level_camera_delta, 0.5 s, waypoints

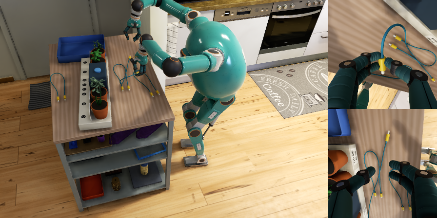R -194 1090 1793, -21 98 -2, 96 21 19, 25, tips 0 -22 145, 12 20 146, -12 20 146. L -135 1111 1446, -26 97 4, -61 -20 76, 6, tips 0 12 144, 12 -10 146, -12 -11 147. Base. Camera 1293, 2 70 71, 100 -2 0

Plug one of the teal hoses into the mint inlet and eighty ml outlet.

R493564354498497485501t500500500i500500500m500500500 L477530450482547507494t500470481i500524488m500527486 B500500500
